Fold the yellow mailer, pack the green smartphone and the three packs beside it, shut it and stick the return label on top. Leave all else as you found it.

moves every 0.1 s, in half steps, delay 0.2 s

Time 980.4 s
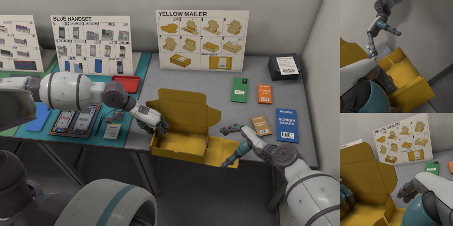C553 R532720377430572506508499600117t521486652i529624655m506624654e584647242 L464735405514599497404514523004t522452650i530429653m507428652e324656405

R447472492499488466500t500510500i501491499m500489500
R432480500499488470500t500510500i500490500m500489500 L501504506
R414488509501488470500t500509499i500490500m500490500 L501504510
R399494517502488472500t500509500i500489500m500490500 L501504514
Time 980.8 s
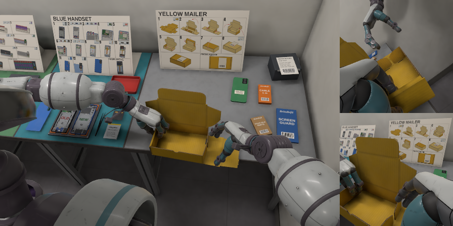C553 R520715375450587500498499600090t521500653i530611654m506610654e586642245 L464735405514599497404514523003t522452650i530429653m507428652e324656405

R391496521504490474500t500510500i500489500m500489500 L501504516
R390498524504490474500t500511500i500489500m500489500 L501504516
R389498522504490474500t500511500i500489500m500489500 L501504514500502500500
R389498522504490474500t500510500i500489500m500489500 Lt502482493
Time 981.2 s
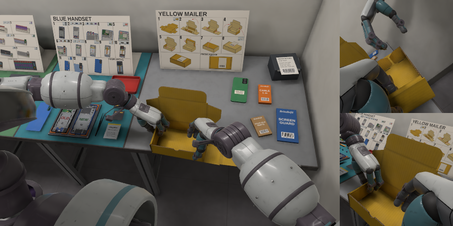C553 R498714379469595498490499600065t521512653i530598655m506596654e580666258 L464735408513599497404514523003t522452650i530429653m507428652e325656405

R393500521502490476500t500510500i500489500m500489500
R409502516502492480500t500510500i500489500m500489500e446576599 L500504502
R425504512501496486500t500511500i500495500m500495500 Le500496504
R445506509t500511500i500494500m500496500
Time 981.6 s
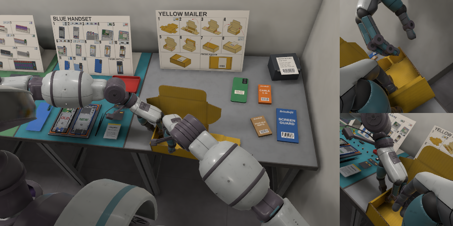C553 R477715384486599498484499599038t521524653i530584655m506582655e568688279 L464735409513599496404514524003t522452650i530429653m507428652e325656405

R458508506500500498500t500511500m500498500
R464510505t501507498i500492498m500495499
R464510505500502500500t500500499i500499500m500499500
R462508505t500501500
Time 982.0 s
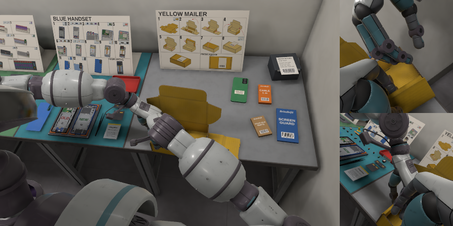C553 R466716385489599498484500599019t522537653i530577654m506577654e560696289 L464735409513599497404514524003t522452650i530429653m507428652e325656406

R464508505500502500500t500507499i500497499m500499499 Lt502483494m500510495
R480506504t502518495i500489496m500495498
Rt500499500i500501500m500501500
R500500500t499494502 Lt502480493i499521491m500512494
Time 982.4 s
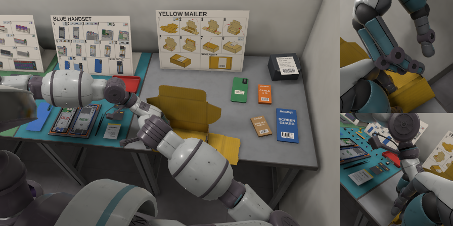C553 R459718386489599498485500599009t522544651i530572653m506575653e555701293 L464735409513599496404514524003t522452650i530429653m506428652e325656406

hold
Rt500495502i500505501m500503501
R500504504t500497500
R502506504500502500500t500498500
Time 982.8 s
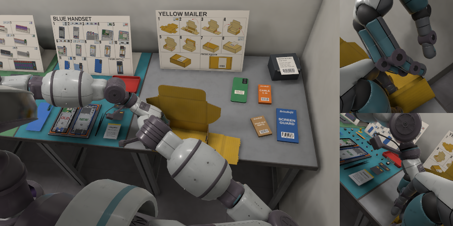C553 R459718386489599499485500599019t521538653i530578654m506578654e555701293 L464735409513599497404514524003t522453651i530430653m505429651e325656406

R504506504m500501500
R502506504
R502506504
R502506502
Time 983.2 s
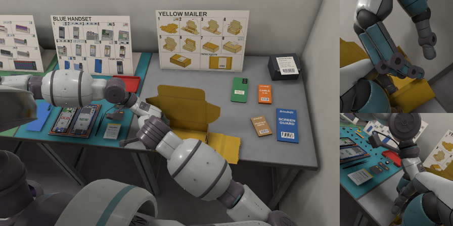C553 R460719387489599499486500599023t521536653i530580655m506579655e555702293 L464735409513599496404514524003t522453651i530430653m505429651e325656406

R502504502
hold
R500502502
hold
hold
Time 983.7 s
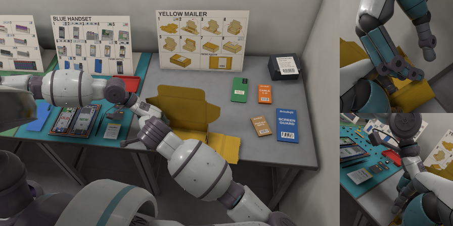C553 R460720387490599499486499599023t521536653i530580655m506579654e555702292 L464735409513599496404514524003t522453651i530430653m505429651e325656406

R502506502
R502514502m499501500
R502516502
R504514502
R504510502m500501500
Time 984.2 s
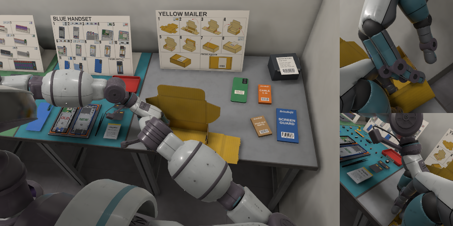C553 R460722387489599499486500599023t521536653i530580655m505580654e555702291 L464735409513599496404514524003t522453651i530430653m505429651e325656406

hold
hold
hold
R500508502
R500514502
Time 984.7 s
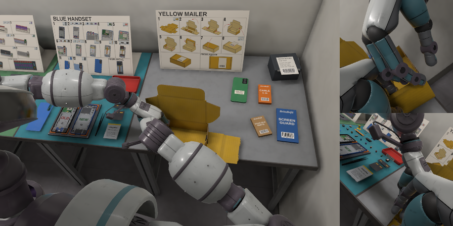C553 R461723387490599499486499599023t521536653i530580655m505580654e555702290 L464735409513599496404514524003t522453651i530430653m505429651e325656406

R500516500m501501501
R500518500 L502506500
R498518500 L504510500503500506500t501478492m501511494
R498520500 L506514499503500512500
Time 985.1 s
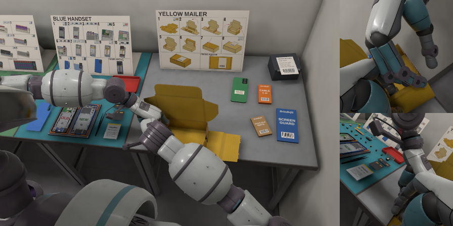C553 R461725387490599499486499599022t521536653i530580655m506579654e555703289 L464735409513599496404514524003t522454651i530431652m505430651e325655406

R500526500m500503501 L506518499503500514500
R500530500m500504502 L506520499503500516500t502476491i499517492m501509495
R502528500496500500500i499500500 L506524499503500516500
Rm500506503 L504526502503502516500
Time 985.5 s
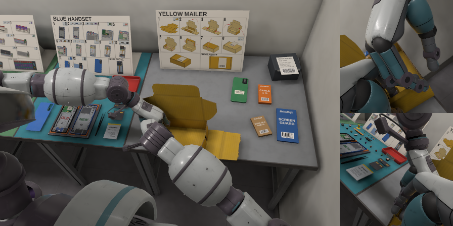C553 R461726387489599501487497599021t521536653i531580654m506577653e554703288 L464735409504600499403504524003t521456652i530433652m506432650e330653408

Rm500507503 L502526502t505469487i500513495m500503501
R500526500i498500501m501507504 L500524502
Rm501508504 L498524502500500502500
Rm501509504
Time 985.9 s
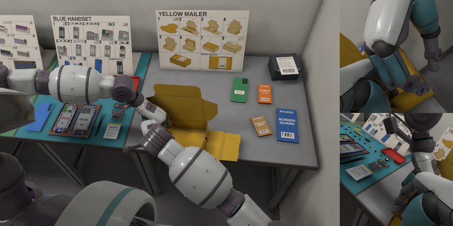C553 R461726387489599502487496599022t521536653i531580654m505577653e554703287 L465736409498600501403498525003t521456652i529433651m506432651e334651410

L500522502500500502500
Rm501509504
Ri498499500m501510504
R502524500m502510504
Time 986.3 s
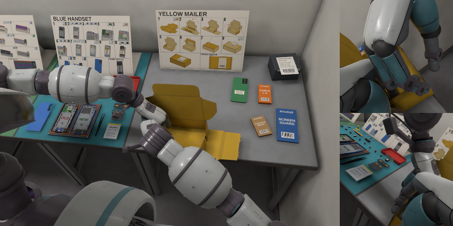C553 R461726387489599502487496599022t521536653i530580655m505577654e554704287 L465736409498600501403497524003t521456652i529433651m506431652e333651410

R502516500m502511504
R502508500e503492510
R500498500i498497499
R500490500m502509503
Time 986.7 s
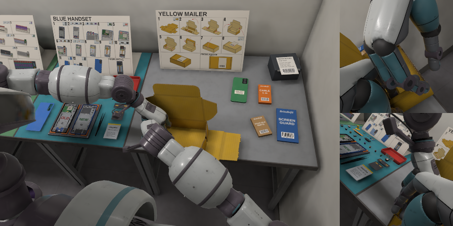C553 R461726387489599501487497599024t521536653i530583655m506580655e555703287 L465736409498600501403497524003t521456652i530433651m506431652e333651410

R498482500i498495498
R498478500i499494499
R498474500m501505501
R498480498i501500500m500502500
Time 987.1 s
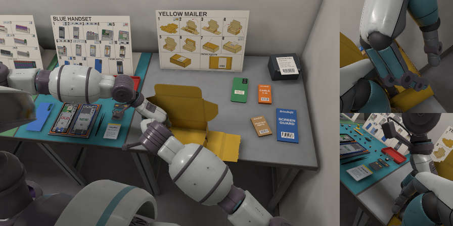C553 R461722386489599499487499599025t521536653i528579654m507585657e555702290 L465736409497600501403497524003t521455652i530432652m506431652e333651410

R500488500i502502500m499495498
Rm499493497
Rm499494498
hold
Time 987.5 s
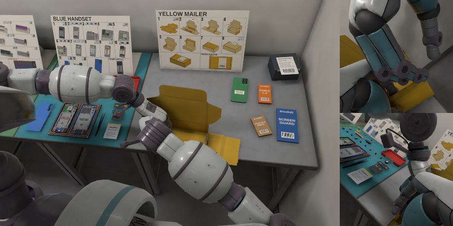C553 R461719386489599499487499599025t521536653i530579654m506583656e555701291 L465736409498600501403497525003t521454651i530431652m506430652e334651410

hold
hold
R502502504
R503502506
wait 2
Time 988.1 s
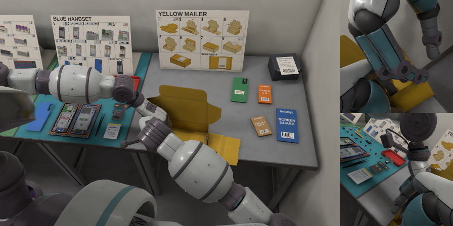C553 R461719386489599499487499599023t521536653i530579654m506580655e555701291 L465736409498600501403497525003t521454651i530431652m506430652e334651410

hold
R497506506
R495510510
R495512510
R499514508
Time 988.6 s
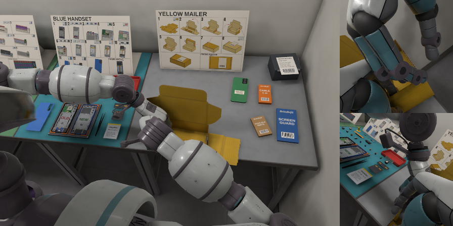C553 R460720387489599499487499599023t521536653i530579654m506580655e555702292 L465736409498600501403497525003t521454651i530431652m506430652e334651410

R500516504
R500514504
R500508504
hold
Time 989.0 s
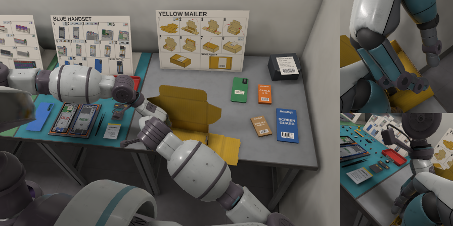C553 R460722388489599499487500599023t521536653i530579654m506580655e554703291 L465736409498600501403497525003t521454651i530431652m506430652e334651410

hold
R502512502
R500518502
R500522500
R500526500
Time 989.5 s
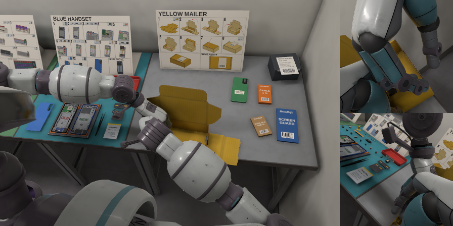C553 R460723388489599500487499599022t521536653i530579654m506579653e554703291 L465736409498600501403497525003t521454651i530431652m506430652e334651410

R502530498
R502534498m499504504
R502538496m499505505
R502540496
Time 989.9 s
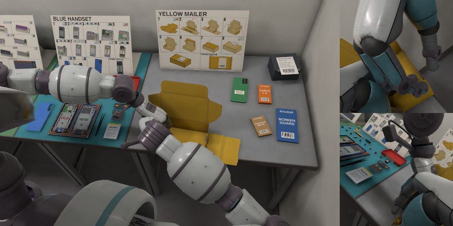C553 R460724389490599501486497599022t521536653i530579654m506577651e554703290 L465736409498600501403497524003t521454651i530431652m506430653e334651410

R502540496
Rm499508508
Rm499509509
Rm499510510
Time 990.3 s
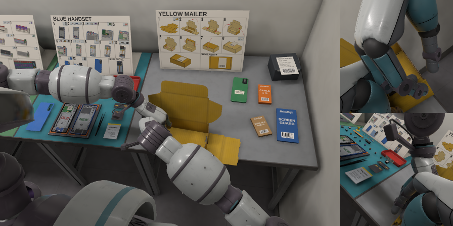C553 R460724389490599503486496599021t521536653i530579654m506575650e553703290 L465736409498600501403498524003t521454651i530431652m506430653e334651410

Rm499511510 Lt504474489i500515494m501505497
Rm499512510 Lt503478491i500512495m501504498
Rm499514510 Lt503480492i500511496m500503498
Rm499515510 L498522502t503483494i499509497m500503499
Rm499516510 Lt503484495i499509497m500502499
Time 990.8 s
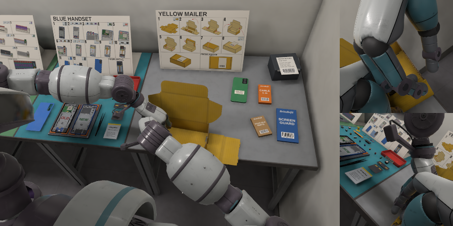C553 R460724389490599503486496599021t521536653i530579654m506575651e553703290 L465736409498600501403497524004t521453651i530430653m506429652e334651410

Lt502485495i499508497
Rm499517510 Lt502486495
Lt502486496m500502500
Rm498518510 Lt502487496i500508498
Li500507498
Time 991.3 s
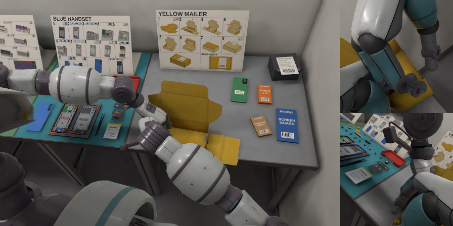C553 R460724389490599503486496599021t521536653i530579654m506576652e553703290 L465737409497600501403497524005t521454651i530429653m506428653e334651410

Rm498519510
R502542496
R504532496m499520510
R504518496
R504506498m499520508
R506496499i500501500m499519507e509488507
